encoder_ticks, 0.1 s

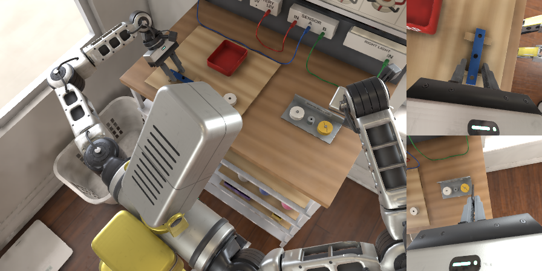R joints 122 46 -82 95 -86 101 -136, 485 -219 227, 46 0 -89, 9 -100 4, 4. L joints 93 74 -85 89 -58 88 -71, 434 337 30, 2 -54 -84, -100 -4 0, 36. Torso joints 241. Base. Camera -25 -228 901, 33 34 -88, 63 -78 -7
3430,2569,1114,3126,1069,3192,500,4,3111,2894,1084,3063,1386,3050,1244,36,241,0,0,2048

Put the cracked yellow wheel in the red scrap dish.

3430,2570,1114,3126,1069,3191,500,0,3136,2885,1102,3052,1388,3081,1275,36,241,0,0,2048
